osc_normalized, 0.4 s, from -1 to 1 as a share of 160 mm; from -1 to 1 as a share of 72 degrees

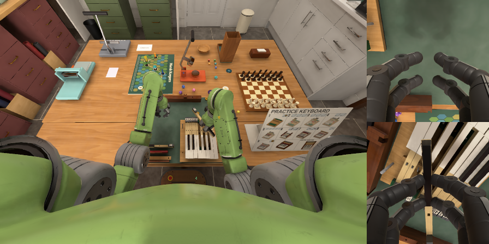R 383 -135 943, 5 1 -100, -52 85 -2, 4, tips 18 -10 146, 18 10 146, -18 10 146, -18 -10 146. L 474 128 928, 0 0 -100, -1 100 0, 14, tips 18 15 147, 18 -15 147, -18 -15 147, -18 15 147. Base. Head 0 63. Camera 95 0 1559, 45 0 -89, 0 -100 0

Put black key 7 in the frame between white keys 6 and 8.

[-0.181, 0.136, -0.019, 0.003, 0.000, -0.356, 1.00, 0.000, 0.000, 0.000, 0.000, 0.000, 0.000, 0.000, 0.000, 0.000, 0.000, 0.000, 0.000, 0.000, 0.001, 0.002, 0.000, 0.000, 0.000, 0.77, 0.000, 0.000, 0.000, 0.000, 0.000, 0.000, 0.000, 0.000, 0.000, 0.000, 0.000, 0.000, 0.000, 0.000, 0.000, 0.000, 0.000]
